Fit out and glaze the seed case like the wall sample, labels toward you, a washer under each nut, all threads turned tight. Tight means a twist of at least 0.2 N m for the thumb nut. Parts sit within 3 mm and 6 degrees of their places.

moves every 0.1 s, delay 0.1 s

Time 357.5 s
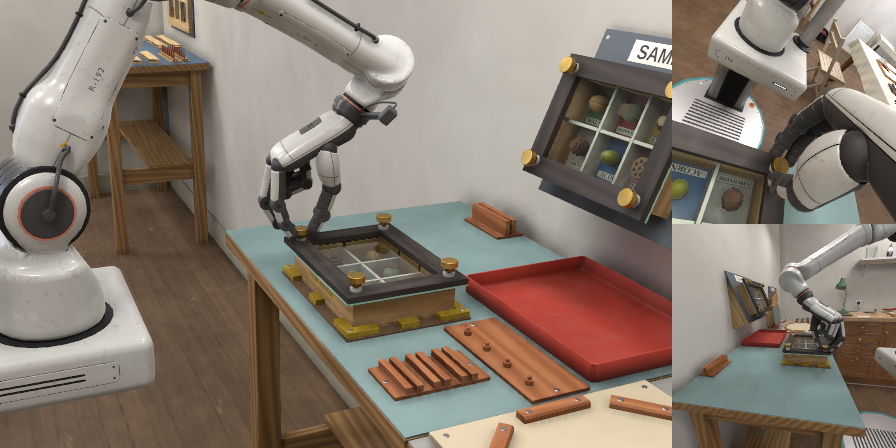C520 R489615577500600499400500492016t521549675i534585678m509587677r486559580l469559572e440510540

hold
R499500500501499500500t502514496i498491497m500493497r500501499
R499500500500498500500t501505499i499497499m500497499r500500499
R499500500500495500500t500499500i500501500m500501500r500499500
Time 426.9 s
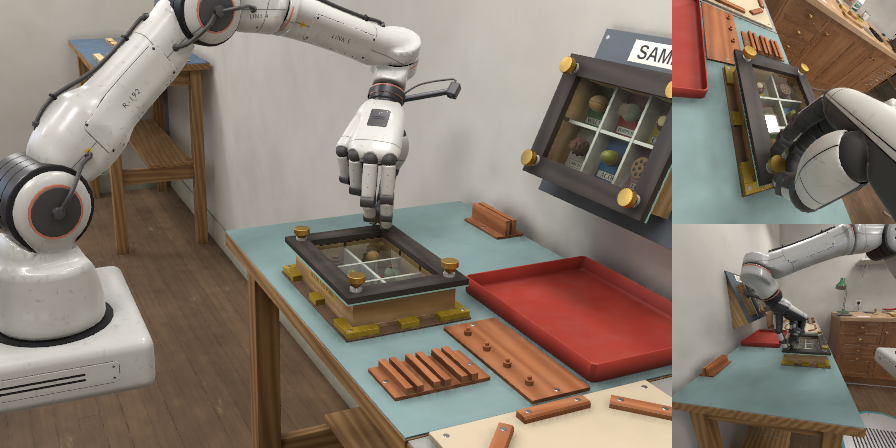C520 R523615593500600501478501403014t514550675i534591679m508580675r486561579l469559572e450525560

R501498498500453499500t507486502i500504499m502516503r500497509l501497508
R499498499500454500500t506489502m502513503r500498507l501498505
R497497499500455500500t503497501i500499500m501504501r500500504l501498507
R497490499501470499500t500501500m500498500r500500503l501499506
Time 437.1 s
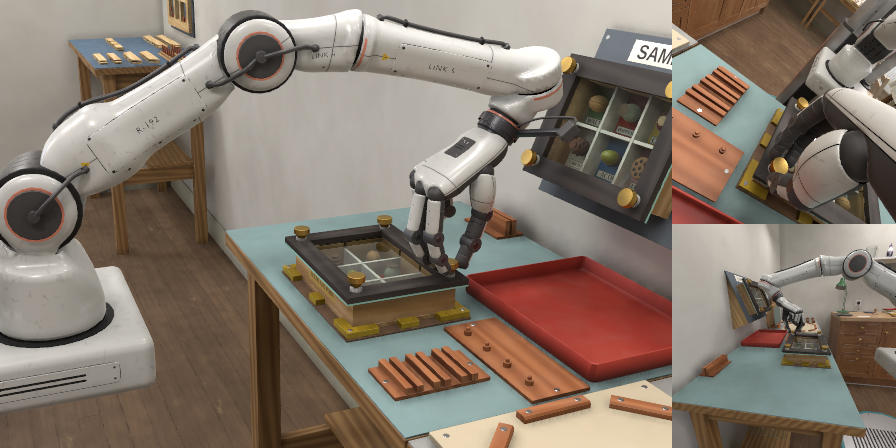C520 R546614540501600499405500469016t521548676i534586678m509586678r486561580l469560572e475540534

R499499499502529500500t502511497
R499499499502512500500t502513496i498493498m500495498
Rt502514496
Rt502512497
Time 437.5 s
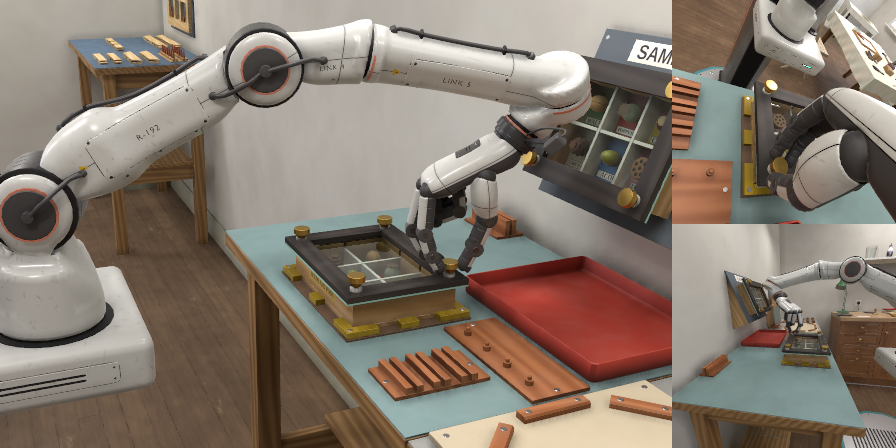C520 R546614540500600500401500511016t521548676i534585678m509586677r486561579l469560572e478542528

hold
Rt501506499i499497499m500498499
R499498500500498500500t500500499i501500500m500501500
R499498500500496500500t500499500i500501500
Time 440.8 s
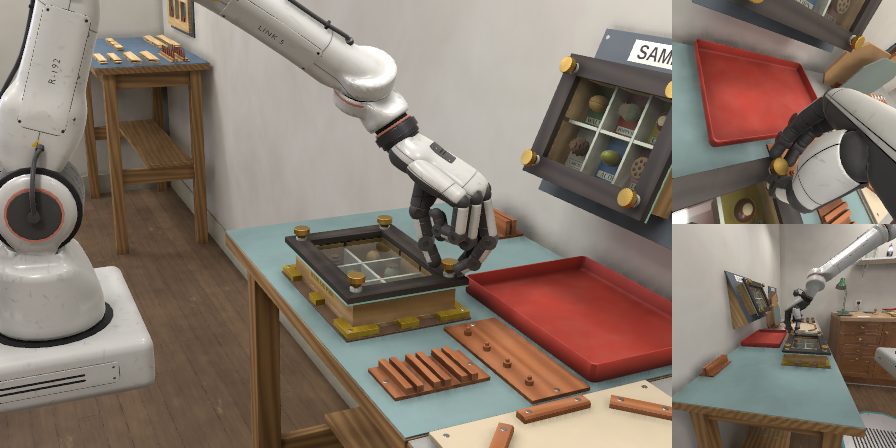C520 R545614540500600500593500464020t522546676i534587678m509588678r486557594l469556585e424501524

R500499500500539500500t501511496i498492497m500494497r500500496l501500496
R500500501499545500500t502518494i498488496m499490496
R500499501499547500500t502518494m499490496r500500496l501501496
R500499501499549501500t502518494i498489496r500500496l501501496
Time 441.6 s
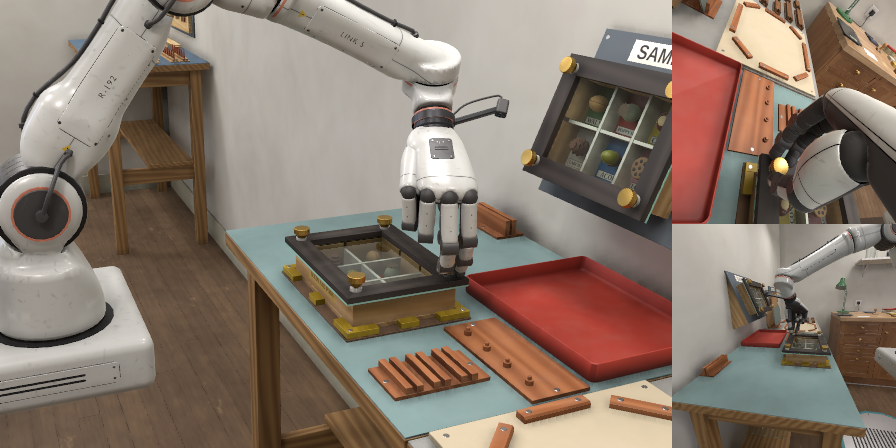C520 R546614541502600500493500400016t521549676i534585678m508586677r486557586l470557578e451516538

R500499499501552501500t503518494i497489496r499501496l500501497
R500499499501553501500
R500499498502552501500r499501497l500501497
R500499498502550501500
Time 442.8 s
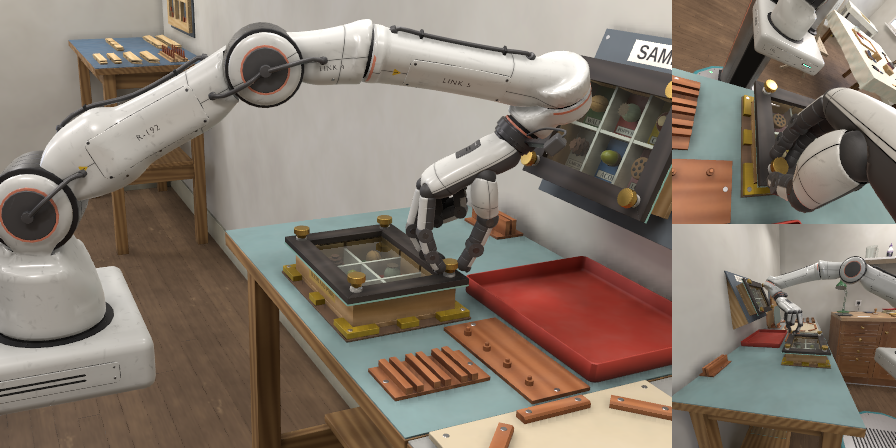C520 R546614540500600500401500511015t521549676i534585678m508585677r486560579l469559572e478542528

R499498500500494500500t500499500i500501500m500501500
R499499500500489499500t500499500i499501500m500501500
R499499500500475499500t500498500i499501500m500502500
R498499501500461500500t500498500i500502500m500502500
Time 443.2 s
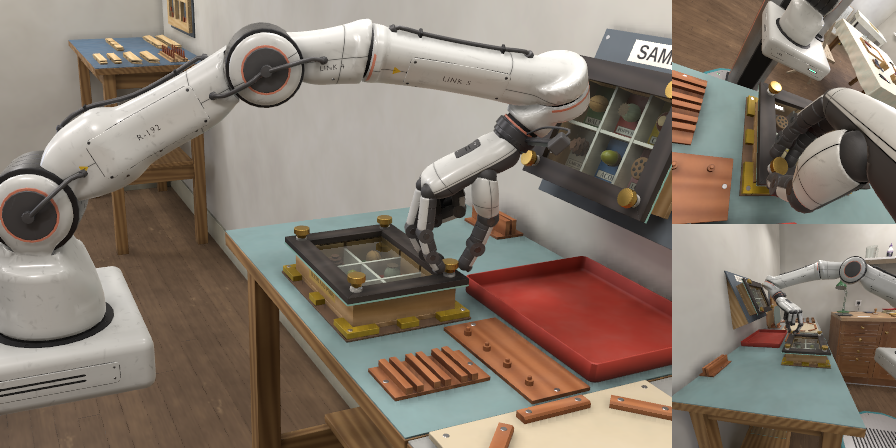C520 R546614540501600501400501501019t522547676i534588678m508587677r486560579l469559572e477542529

R498499502499453500500t500495500i500505500m500505500r500499502l500499502
R498499501498449500500t500495500i500505499m500505500r500499505l500498505
R498498501499448500500i500503500r500498505l500498504
R498498501499449499500m501501500r500498509l501498507
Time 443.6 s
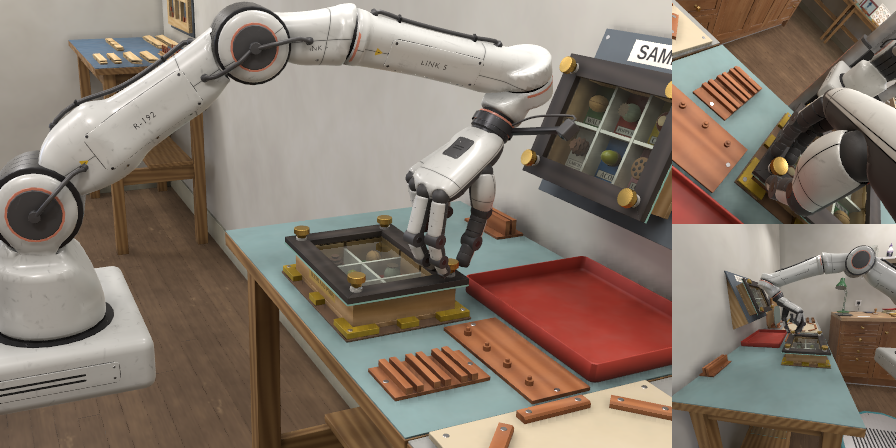C520 R546615540500600501421501439028t521542676i534592678m508592677r486559582l469558574e471534537

R498498500499449499500t500499501l501500505
R498498500499449499500r500499506l501500504
R498498500499449499500r500500503l500500502
R497498500500451499500r500500503l500500502
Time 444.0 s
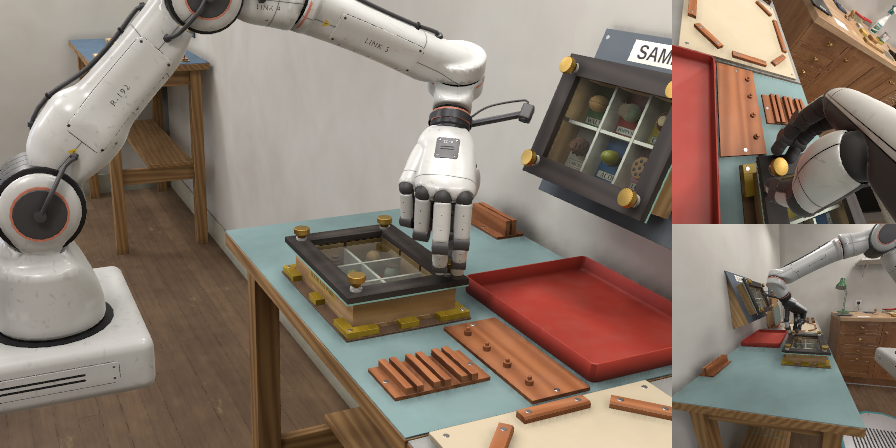C520 R546614540500600501487501401031t521540677i534593678m509593677r486557591l469557581e454518538

R497498500500452499500l500500502
R498498499500453498500l501500502
R498499499501455498500l501499501
R498499499501459499500l501499501
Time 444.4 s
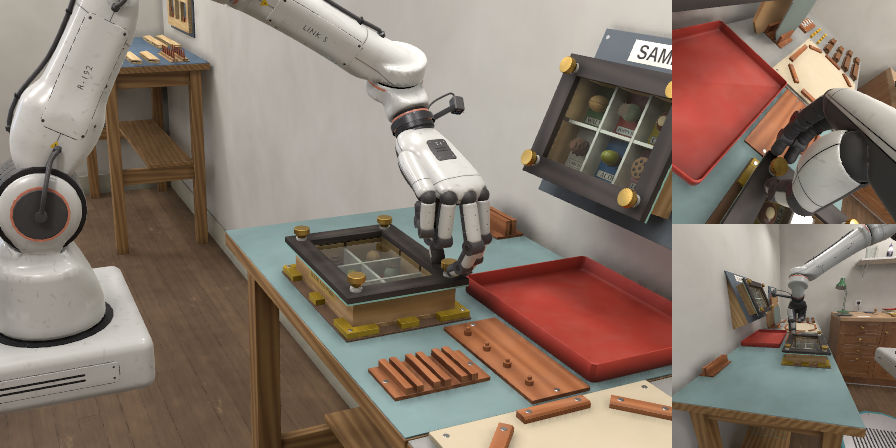C520 R545614541500600500558500419031t521540677i534593678m509593677r486557593l469557583e435506531

R498498498501463499500
R498498498501467499500
R499498499501480499500
R500498499501493498500
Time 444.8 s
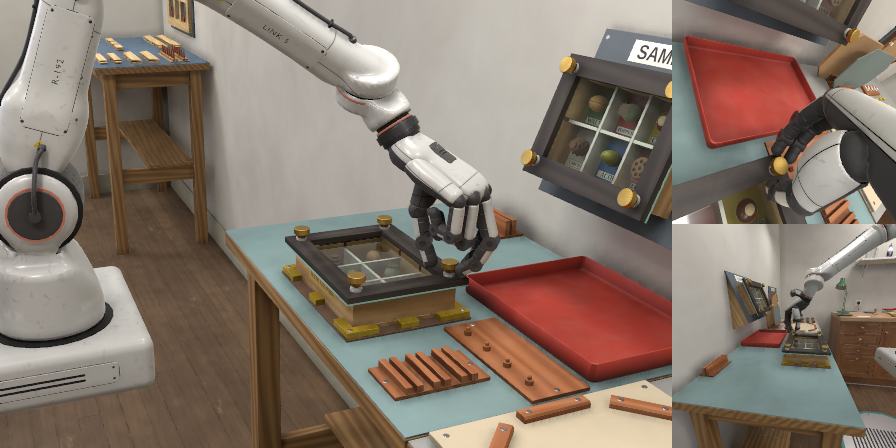C520 R545614540499600500593501464031t521540677i534593678m509593677r486557594l470556584e425502524

hold
hold
R499500500500502500500t500504500i500497500m500498501
R499501500t500506500i500495500m500496501
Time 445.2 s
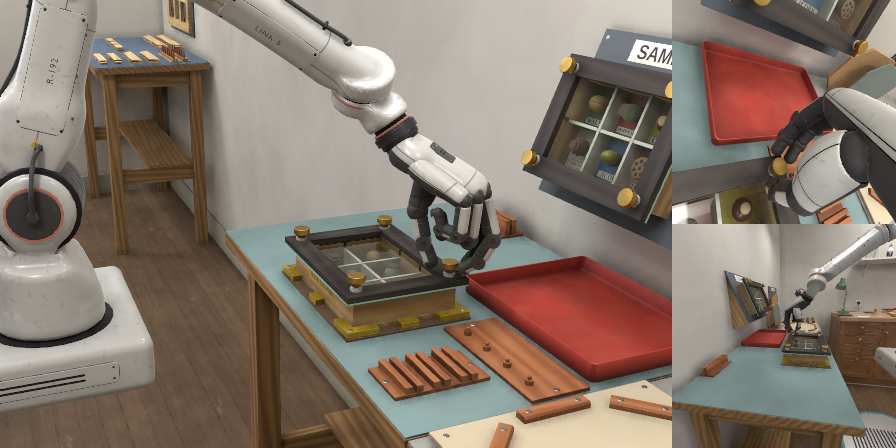C520 R545614540501600500595499470031t521540677i534593678m509593677r486557594l470556584e423501523

R499500499500502500500t500506500i500495500m500496500
R499500499500503500500t500505500i500494500m500494500
R499499500500506500500t500503499i500498499m500498499
R499499500500511500500t501509497i499496498m500496498r500501497l500500498
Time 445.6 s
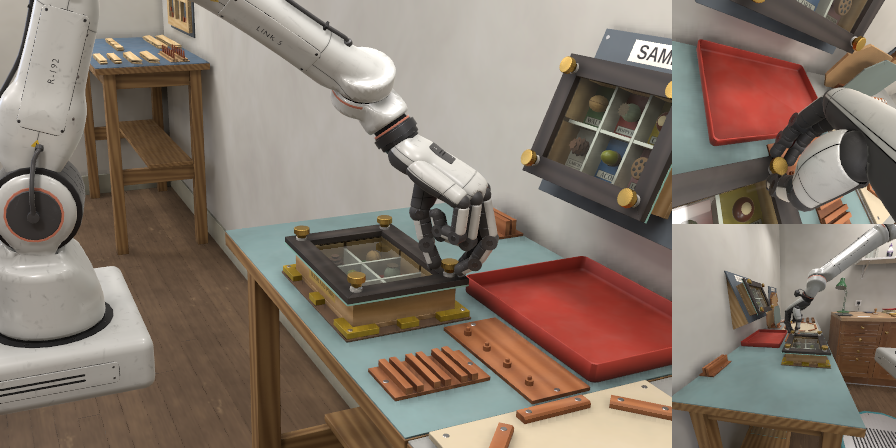C520 R545614540501600500594499466021t521546677i534588678m509588678r486557594l470556584e424501524

R499500500500524500500t502514495i498494497m499494497r500500496l501500496
R500499501500538500500t502517494i498491497m499492497r500500496
R501499501500545500500t503519494i498489497m499492497r500500496l501501496
R501499501499548501500r500500496l501501496
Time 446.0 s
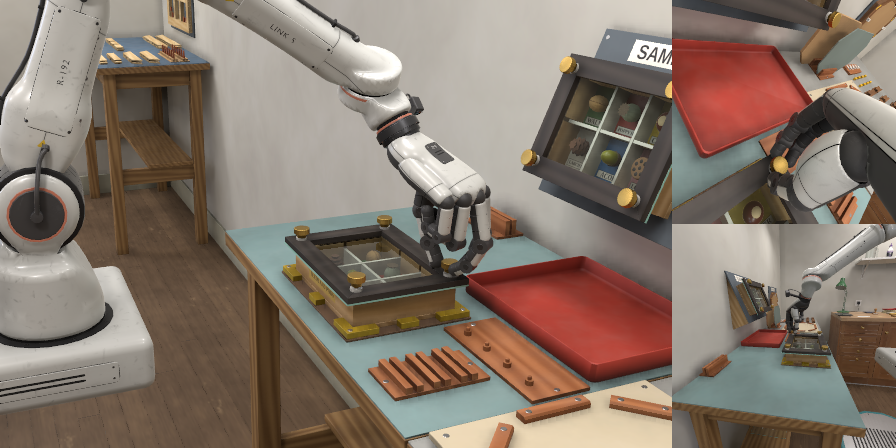C520 R545615541501600501576500435017t521549676i534588678m509586677r486557590l470556581e429503527

R501499500499549501500t503519494i498489497m500492497r500500496
R501499500500549501500r499501496l500501497
R501499500500550501500r499501496l500500497
R501499499500550501500r499501496l500501497
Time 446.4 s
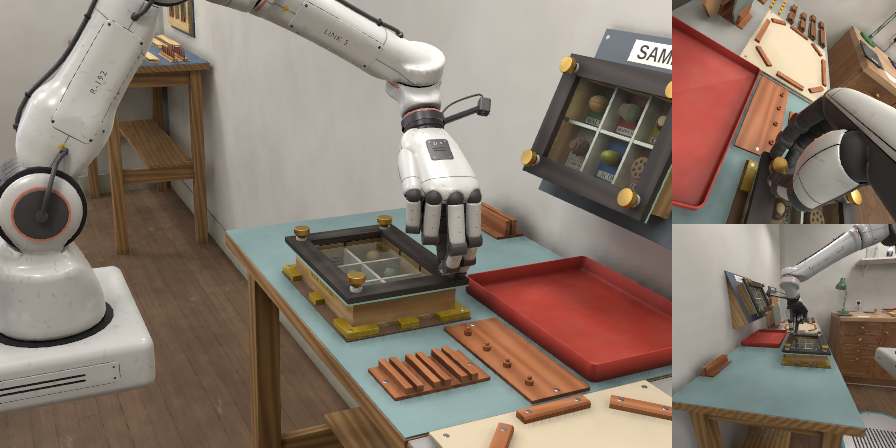C520 R546615541502600501512501401016t520549676i534587678m509585677r486557585l470557577e446512536

R501499499501551501500
R501499498501552501500r500502498l500501498
R500499498501552501500
R500499498502553501500r500502498l500501498
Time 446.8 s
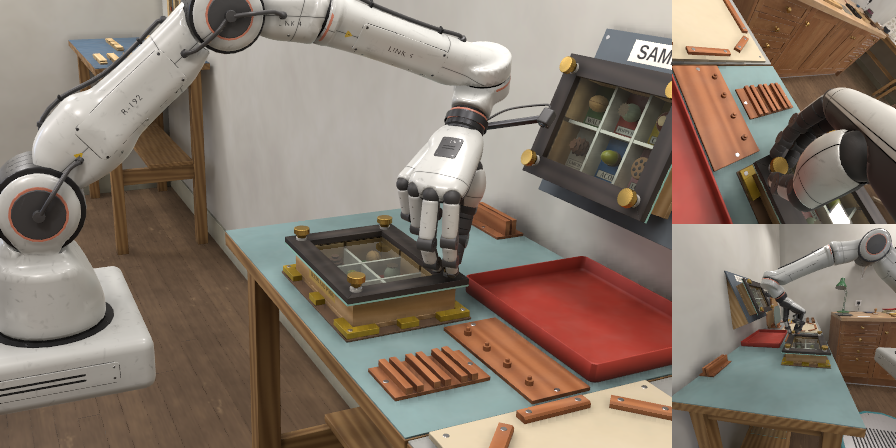C520 R546615541502600499439501421016t520549676i534586678m509585677r486558581l470558574e465528539

R500499498502551501500
R500499498502545501500r499502499
R499499498502540500500
R499499499502529500500
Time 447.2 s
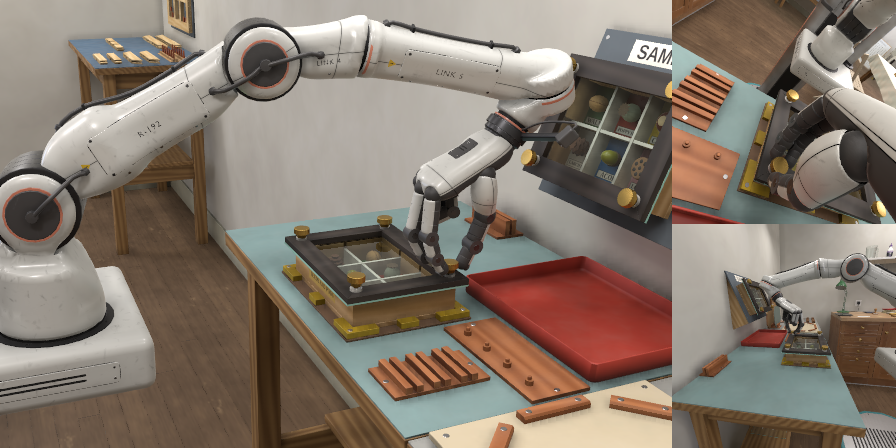C520 R546615540500600499401500485016t520549676i534586678m509585677r486560580l469559572e477542532

R499498499501513500500
hold
hold
hold
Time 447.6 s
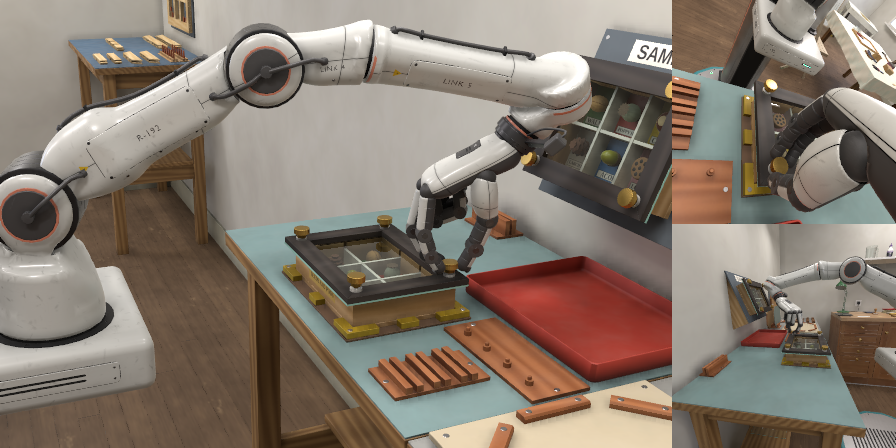C520 R546615540500600500401500511016t520549676i534586678m509585677r485561580l469559572e478542528

Rt505520494
Rt502510497i499495498m500496498
R499498500501499500500t499500500i500499500m500499500
R498498500501496500500t500499500i500501500m500501500
R498498500500493499500t500498500i500501500m500502500
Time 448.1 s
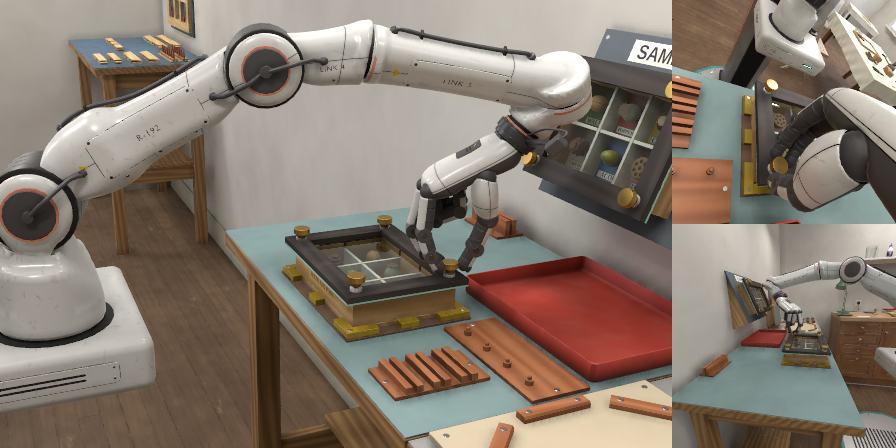C520 R546614540500600501400500509018t520547676i534587678m509586677r485561580l469559572e478542528

R499499500499483499500t500499500i500502500m500502500
R499499500500467500500t500498500i500503500m500503500
R499499501500457500500t501495500i500505500m500505500r500497504l501498505
R498499501499451500500t501495500i500503500m500506500r501496505l500498504
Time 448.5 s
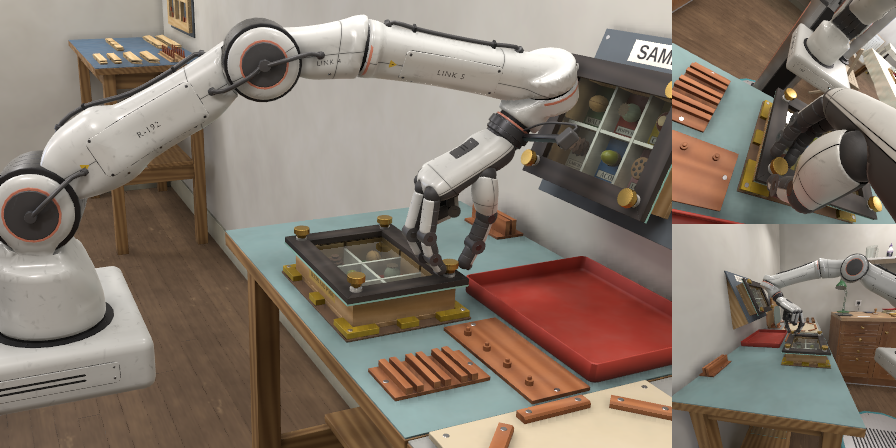C520 R546614540501600502404501473023t520545676i534590678m509589677r485561580l469559572e476541532

R497499501498448500500t501496500m500503500r500498509l501497508
R498499502499448499500r500499506l500499505
R498498501499448499500
R498498500499449499500r500500503l501500502
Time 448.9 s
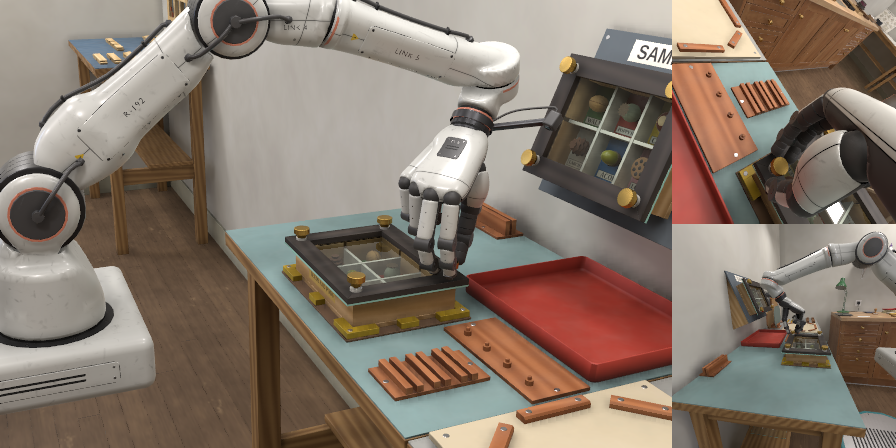C520 R546615541500600502451501413031t521541676i534593678m509593677r486557589l469556580e465528538

R498498501499450499500r500500503l501500502
R497498501499451499500r500500503l501500502
R497498500500452499500r500500503l500500503
R498499499500452499500
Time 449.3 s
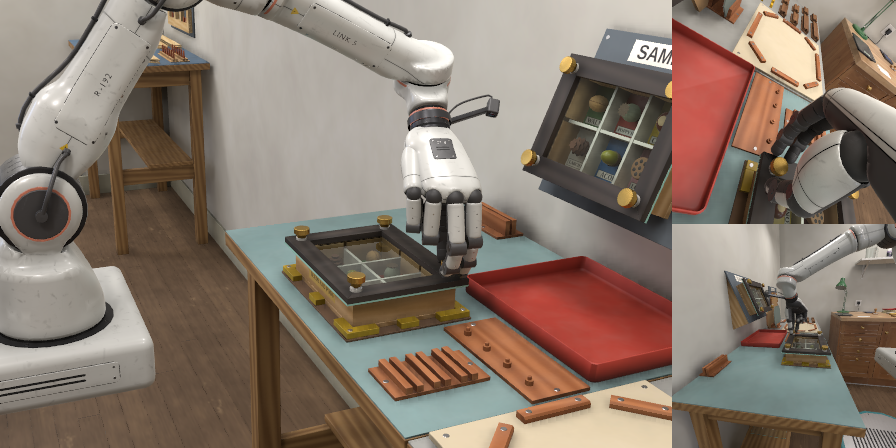C520 R546614541500600500524501403031t521540676i534593678m509593677r486557592l469556582e447513536

R498499498500453499500l501500502
R498499499501456499500
R498498499501460498500
R498498498501464498500
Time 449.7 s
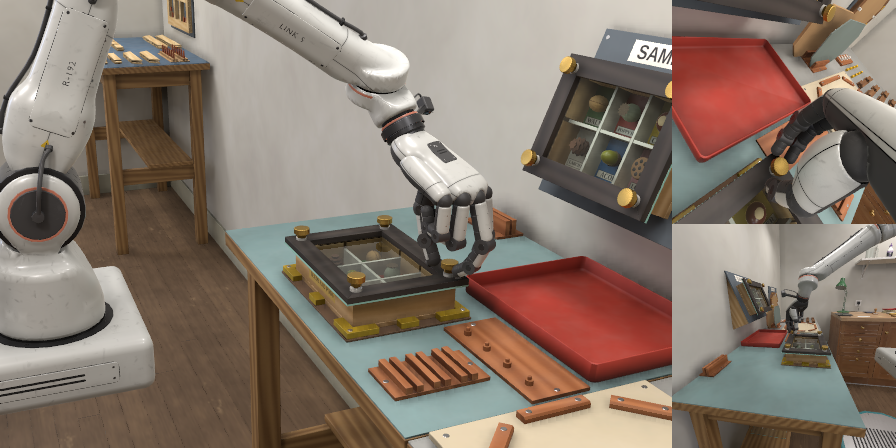C520 R545615541499600500581501441031t521540676i534593678m509593677r486557594l470556585e430504528

R498498498501473499500
R499498499501488499500
R500499499
hold
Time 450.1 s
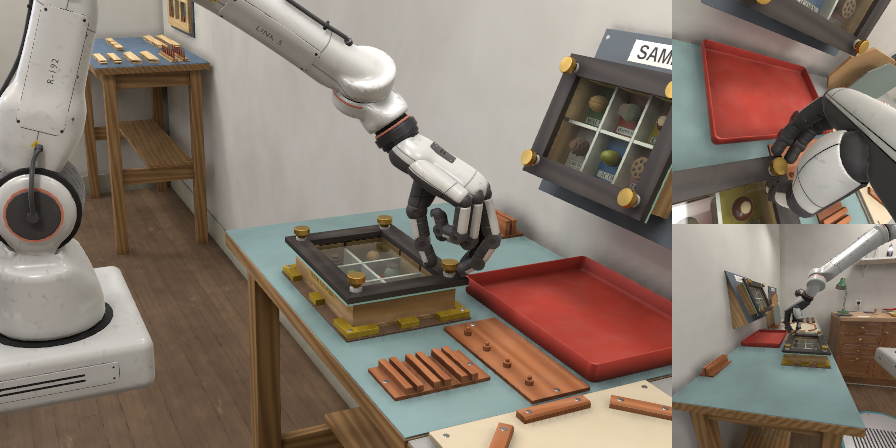C520 R545614540500600500595500470031t521540676i534593678m509593677r486557594l470556585e424501524

hold
R499500500500501500500t500504500i500495500m500496500
R499500500500502500500
R500500500500503500500i500495500m500496500
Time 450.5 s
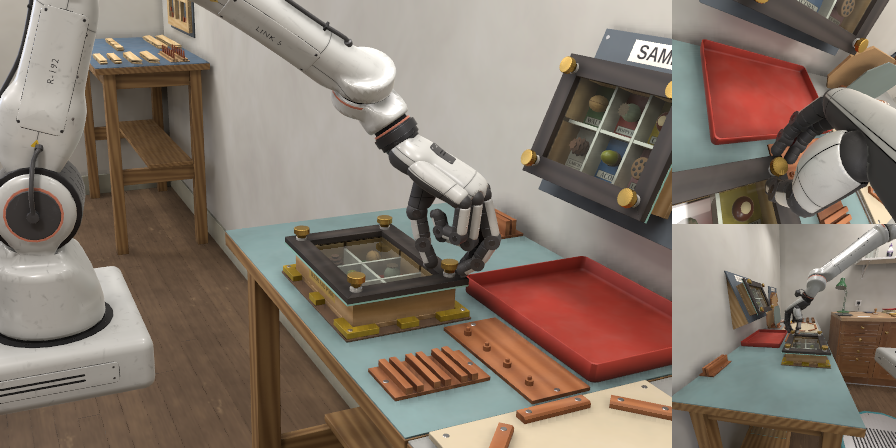C520 R545614540500600500595500469027t521542676i534590678m509591677r486557594l470556585e424501523

R500499500500503500500t500503500i500496500m500496500
R499499500500505500500t500503500m500496500
R499499499500510500500t500503500
R499500500500524500500i499497499m500499499
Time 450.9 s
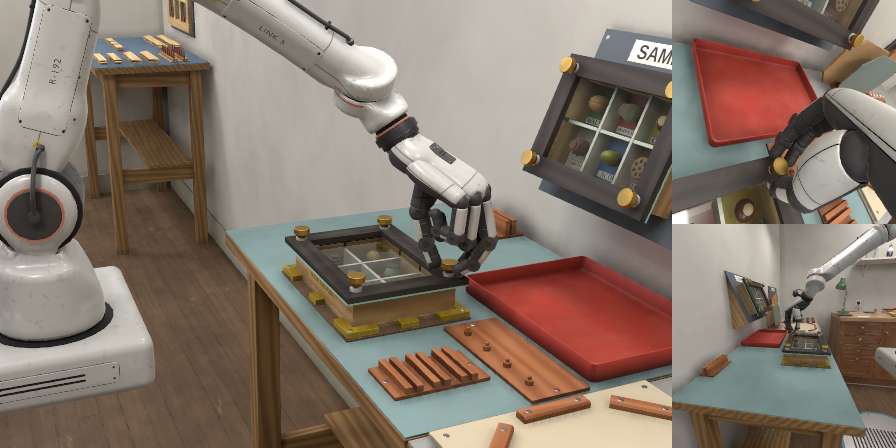C520 R545614540500600500592500462020t521546676i534587678m509587678r486557594l470556585e425501524

R499500501500538500500t501510497i498493498m500496498r500500497l500500497
R500500501499545500500t502518494i498489496m500492496r500500496
R500500500499548500500t502519493i498488496m500491496r500500496l501500496
R500499500499550501500t502519494i498488496m500490496r500500496l501501496
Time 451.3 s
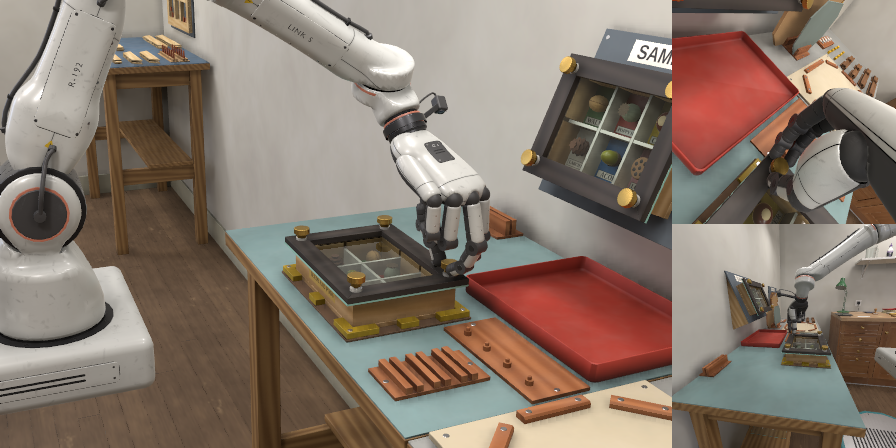C520 R545615541501600501556500417016t521548676i534585678m509586677r486557591l470556582e433505530

R500499500500550501500r500500496
R500499500500550501500r500501496l501501497
R500499500500550501500t503519494r500501496l500501497
R500499499501551502500
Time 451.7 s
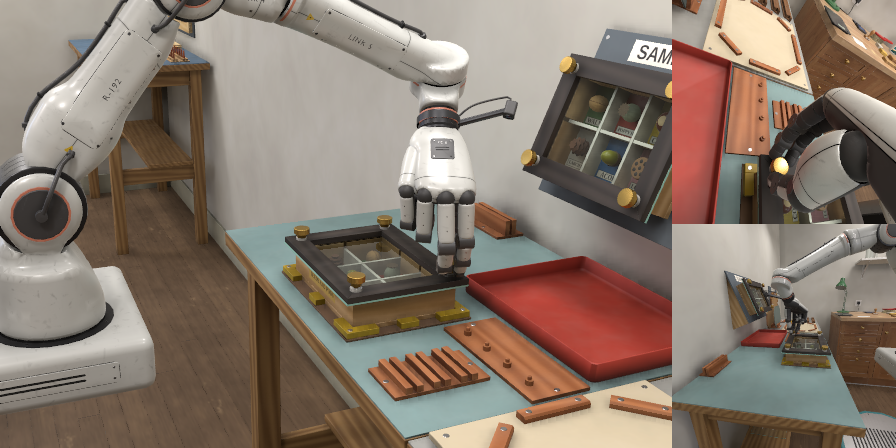C520 R546615541502600500483500401016t521548676i534585678m509586677r486558586l470557578e451516538

R500499499501551501500r500501496l500501497
R500499499501552501500
R500499499501552501500r499501497l500501497
R500499499502550501500
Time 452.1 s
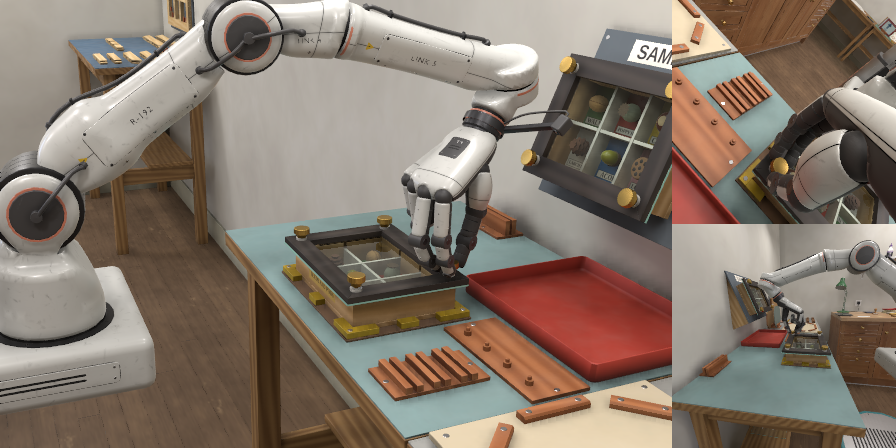C520 R546615540501600499418500443016t521548676i534585678m509586677r486559582l470558574e470533538

R499499499502546500500m499491497r499502498
R499499498502540500500
R499498499501528500500
R498498499501511500500
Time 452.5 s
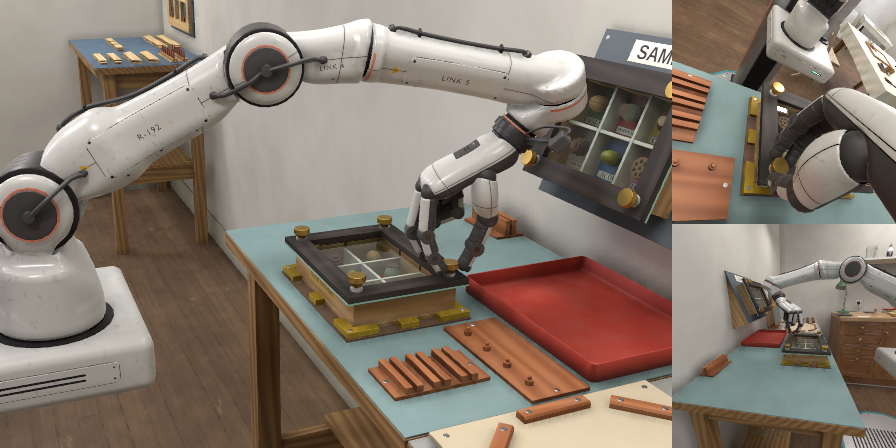C520 R546615540500600500400500506016t521548676i534585678m509586677r485560580l469559573e478542529

hold
hold
R499498500t502513496i498493498m500495498r500501499
R499498500501497500500t500503499i500498499m500499499r500500499
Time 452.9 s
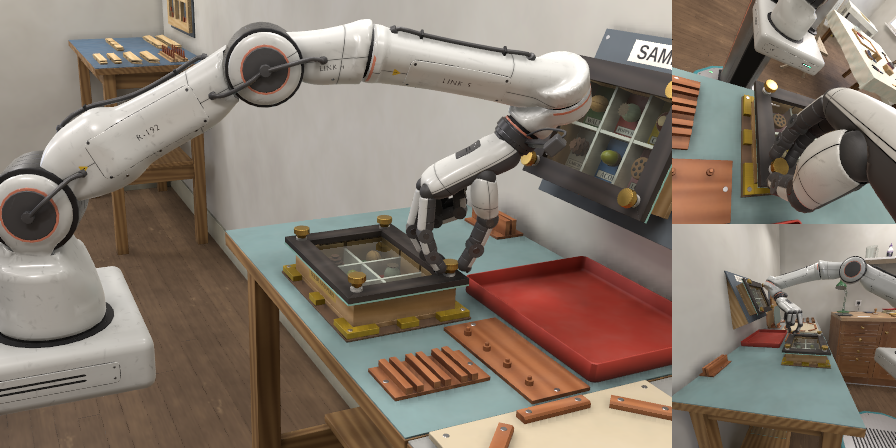C520 R546615540500600500401500511016t521548676i534584678m509585677r485560580l469559573e478542528

R499498500500494500500t500499500i500501500m500501500r500499500
R499498500500489499500t500498500i500501500m500501500r500499500
R499499501500475499500t500498500i500502500m500502500
R498499501500461500500t500498500i500502500m500502500r500501500
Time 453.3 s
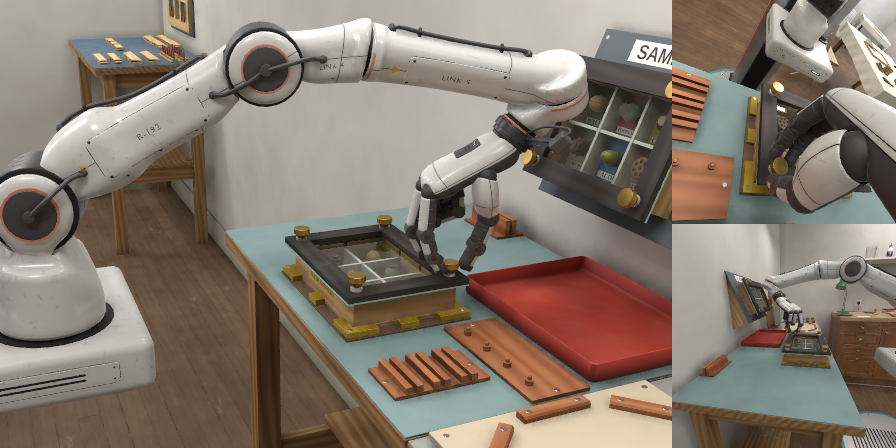C520 R546614540501600501400501496020t521546676i534587678m509587678r486559580l469559573e477542529

R498499501499453500500t500495500i500506499m500505499r500499502l500499502
R498499500499449500500i499505500m500505500r500496504l501496504
R498499501499448500500r500498508l501497507
R498499501499448499500t500498501r500499506l501499505
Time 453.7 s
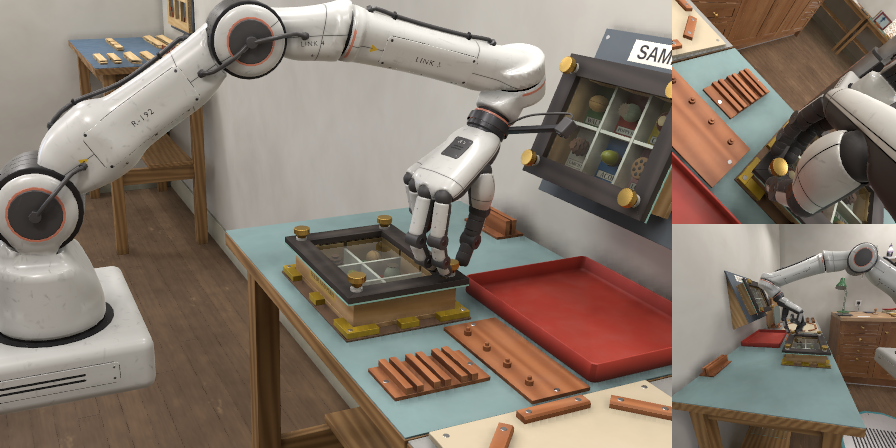C520 R546615540500600502427501431030t521541676i534592678m509592677r486557583l469556576e471534537

R498498500499448499500r500499505l501500503
R497498500499449499500r500500503l501500502
R497499500499450499500r500500503l500500502
R498499500499451498500r500500503l500500502
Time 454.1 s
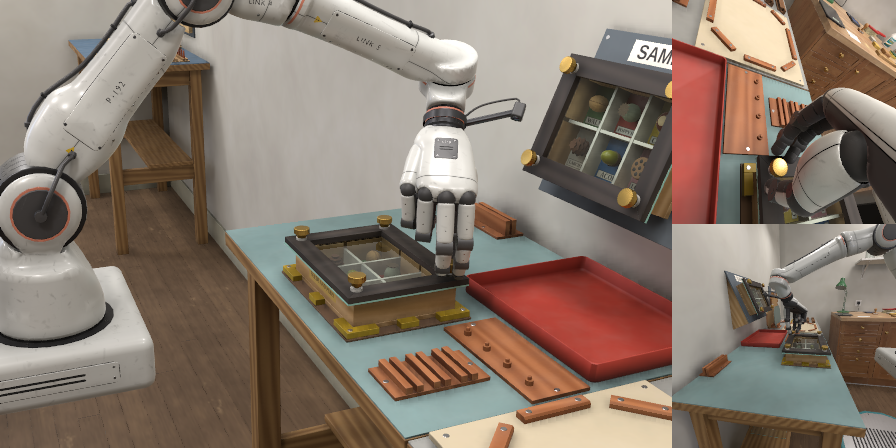C520 R546615541499600501497501400032t521540677i534593678m509593678r486556590l470556580e454518538

R498498500500452498500r500500503l500500503
R497498499500453499500
R497499499500454499500r500501502l501500502
R498499499501459499500
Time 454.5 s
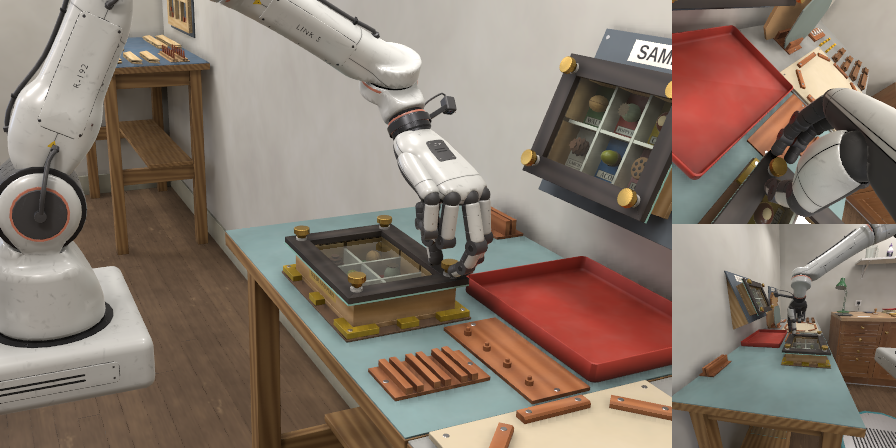C520 R545615541499600500565500424032t521540677i534593678m509593678r486557593l469556584e436506531

R498499498501463499500
R499499498501467499500
R499498499501480499500
R499498499501493499500
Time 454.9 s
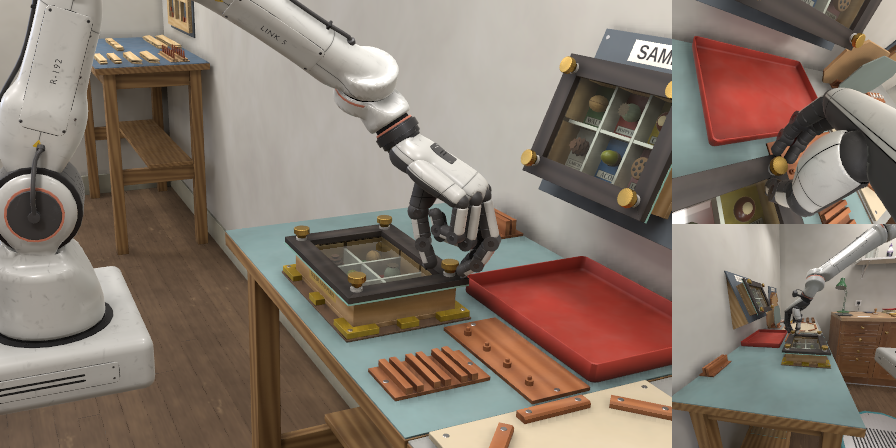C520 R545615540499600499595500467032t521540677i534593678m509593678r486557594l470556584e425502524

hold
hold
R500500500501502499500t501504500i500497500m500498500
Rt501506500i500495500m500496500
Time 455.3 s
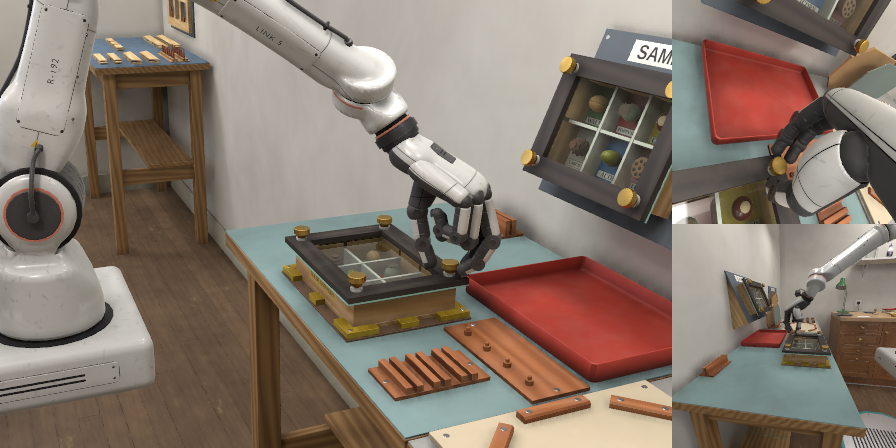C520 R545614540500600500595500469032t521540677i534593678m509593678r486557594l470556584e424501523

R499501500500502500500t501506500i500495500m500496500
R499500500500503500500t500505500i500495500m500496500
R499499500500506500500i500496500m500496500
R499499500500510500500t500501499i500499499m500501500
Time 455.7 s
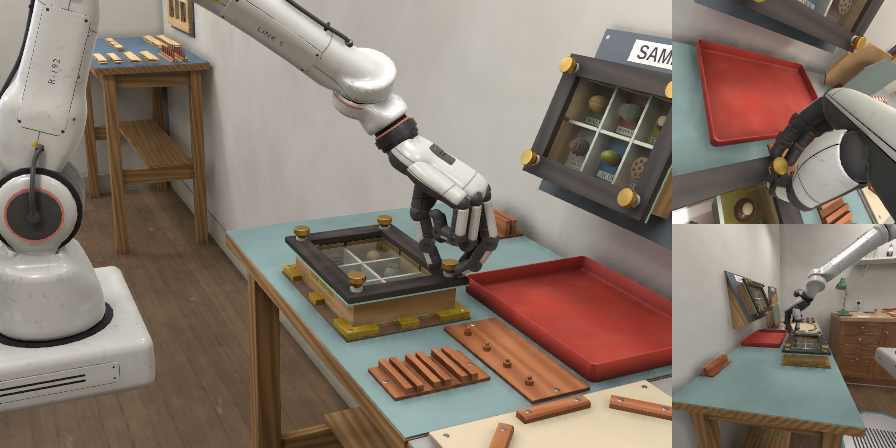C520 R545615541501600501594500465020t522546677i534588678m509588678r486557594l470556584e424501524

R499500500500524500500t501507498i499496499m500498499r500500498l500500499
R499500500500539500500t502515495i498493497m500495497r500500496l500500496
R500499501499546501500t502521493i498488496m500491496r500500496l501500496
R501499500499548501500r500500496l501501496
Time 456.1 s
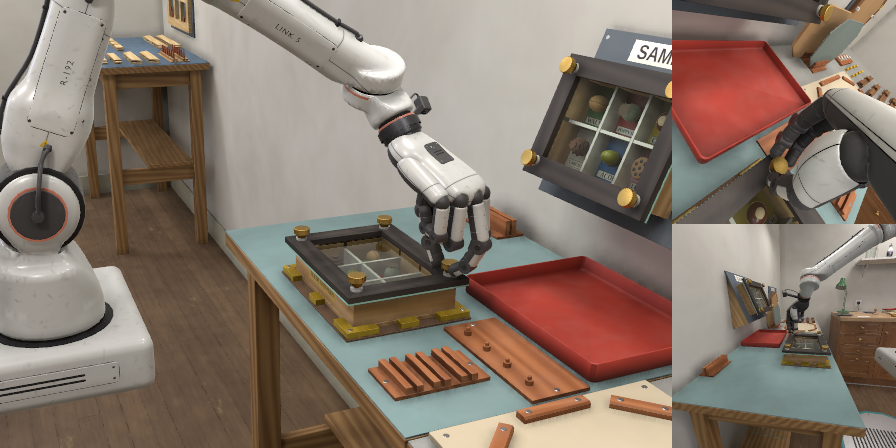C520 R545615541501600501570500428017t521549676i534587678m509587677r486557591l470556582e429503527

R501499500499548501500i498488496m500492497r500500496l501501496
R501499500500550501500t503520494r500500496
R501499500500550501500r500501496l500501497
R501499499500550501500r499501496l500501497
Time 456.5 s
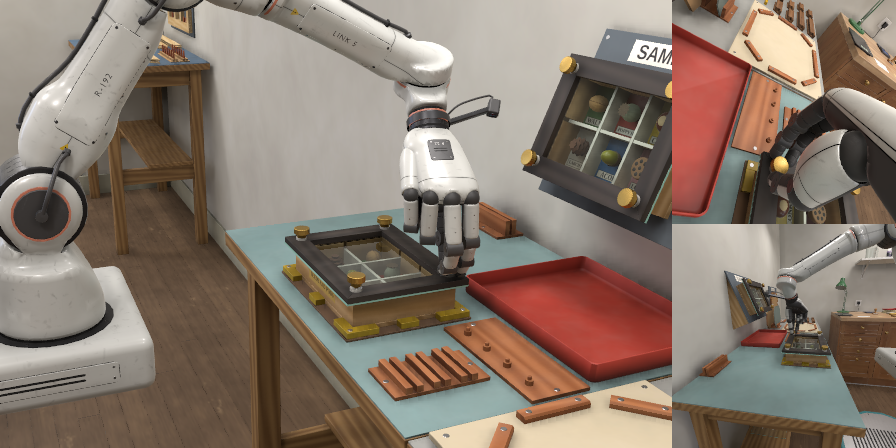C520 R546615541502600501502501400016t521550676i534587678m509587677r486557586l470557577e447513536

R501499499500550501500
R500499499501551501500r499501496l500501497
R500499498501553501500
R500499498501554501500
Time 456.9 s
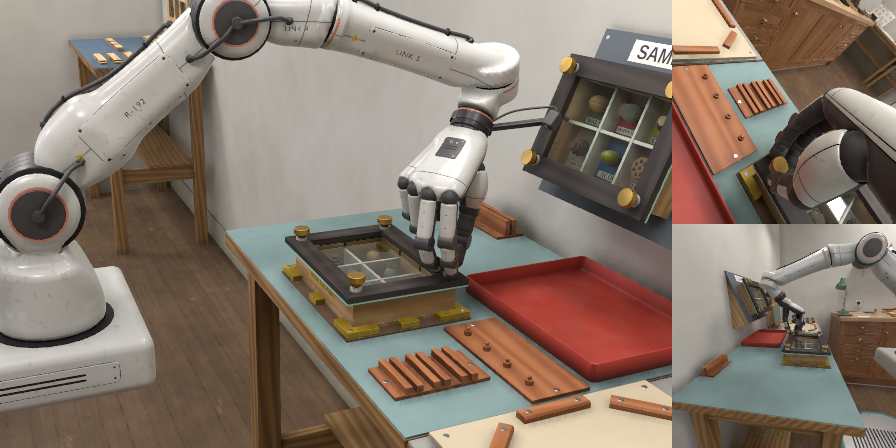C520 R546615541502600500431501427016t521549676i534587678m509586677r486558582l469558574e465528539

R500499498502551501500t503520493r500502498l500501499
R499499498502546500500
R499498498502542500500
R498498499502529500500
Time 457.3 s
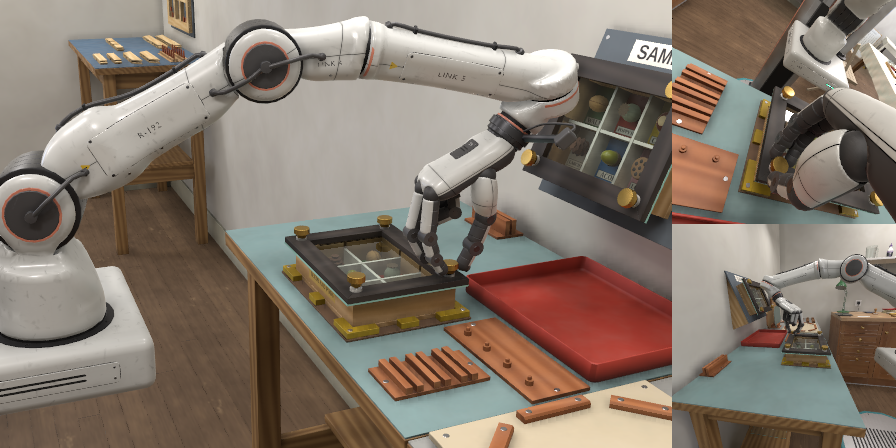C520 R546615540501600499400501493016t521549676i534587678m509586677r486560580l469559572e477541532

hold
R498498500501502500500
hold
hold
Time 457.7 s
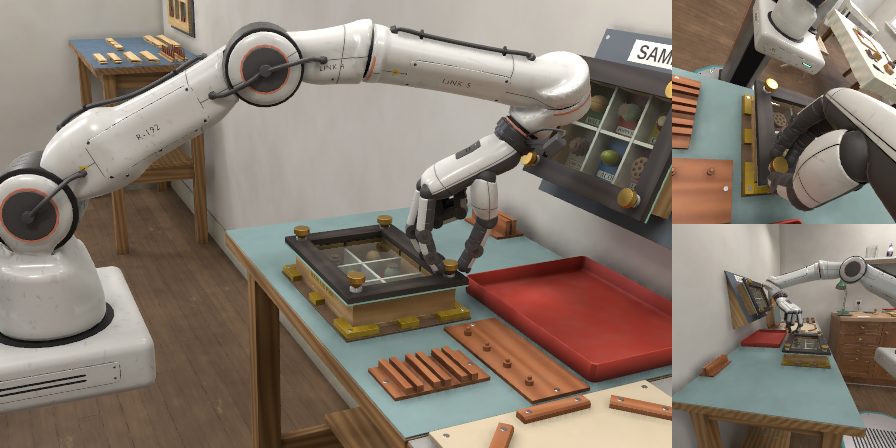C520 R546615540501600500401501511016t521549676i534586678m509586677r486560580l469559572e478542528

R498498500501499500500t503518494i498490497m500494498r500501499
R498498500501497500500t501508498i499495499m500497499r500501500
R498498500500494500500t500499500i500501500m500501500r500499500
R498498500500490500500r500499500
